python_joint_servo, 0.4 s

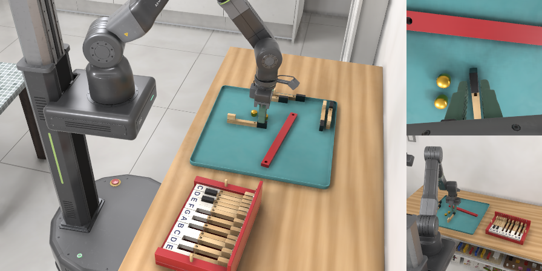R joints -12 52 92 0 37 15, 545 39 46, 0 0 -100, -6 -100 0, 17. Torso joints 483. Base. Camera 610 -1197 965, -16 76 -63, 98 20 -1
arm.servo_j([-0.214, 0.903, 1.597, 0.001, 0.643, 0.268])
arm.gripper.move(0.017)
torso.move(0.483)
base.move(0.000, 0.000, 0.000)

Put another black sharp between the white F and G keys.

arm.servo_j([-0.214, 0.934, 1.598, 0.001, 0.610, 0.269])
arm.gripper.move(0.020)
